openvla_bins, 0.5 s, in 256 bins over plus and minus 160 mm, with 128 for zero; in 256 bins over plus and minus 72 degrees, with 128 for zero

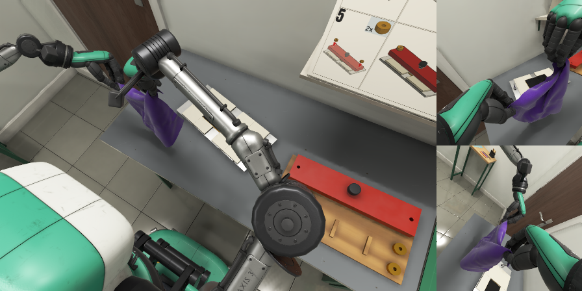R -166 -135 635, 13 33 93, -78 -55 31, 0, tips 15 43 123, 21 55 125, 4 52 125, -12 48 122, -28 51 109. L -289 -175 743, 41 66 63, -70 67 -25, 0, tips 14 -40 125, 22 -50 126, 4 -48 126, -13 -47 122, -27 -49 109. Base. Camera 783, -10 -44 -89

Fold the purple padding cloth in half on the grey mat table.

120 129 143 126 140 162 0 128 128 128 128 128 128 128 128 128 128 128 128 128 128 128 109 114 123 143 117 136 0 128 128 128 128 128 128 128 128 128 128 128 128 128 128 128 128 128 128
